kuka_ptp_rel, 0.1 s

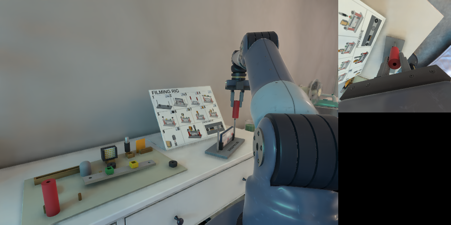R joints 48 64 21 1 97 -5, 493 -475 1103, -1 5 -100, -68 -73 -3, 28. Torso joints 585. Base. Camera -45 331 1263, 79 -58 -21, -59 -80 -1

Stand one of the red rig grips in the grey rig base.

PTP_REL {A1 -0.06, A2 0.19, A3 0.06, A4 0.00, A5 -0.25, A6 0.05}
GRIP(20.2)
